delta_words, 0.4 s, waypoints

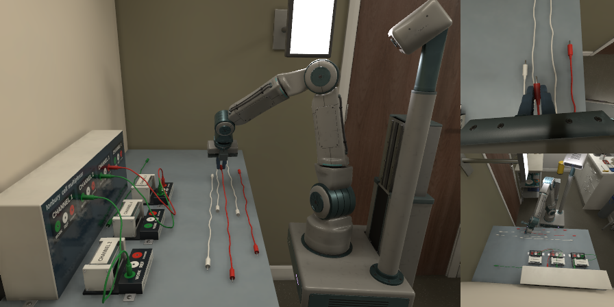R -29 453 1197, -6 88 47, 99 -1 14, 11. Base. Camera 530, 1 32 95, 100 -2 0

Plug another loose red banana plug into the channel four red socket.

R left 85 up 55 near 35 ccw 26 close 11 B500500500
